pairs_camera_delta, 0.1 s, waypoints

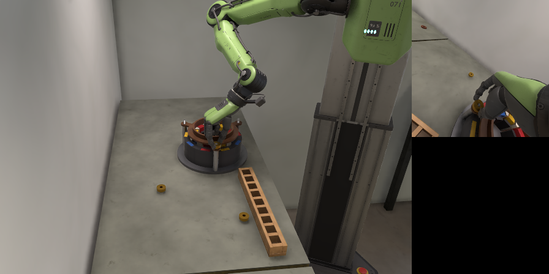R 34 17 1187, -3 87 48, -97 9 -23, 3, tips 2 34 124, 28 60 125, 7 45 70, -10 42 62. Base. Camera 725, 2 -86 -50

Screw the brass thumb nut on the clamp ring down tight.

position x=+0 y=+1 z=+0 rotation rx=+0.0 ry=-0.3 rz=-0.1 grip=-3 thumb thumb_x=+17 thumb_y=+14 thumb_z=-6 index index_x=-9 index_y=-13 index_z=-6 middle middle_x=+0 middle_y=+0 middle_z=-1 ring ring_x=+0 ring_y=+0 ring_z=+0 | base forward=+0 left=+0 turn_left=+0.1
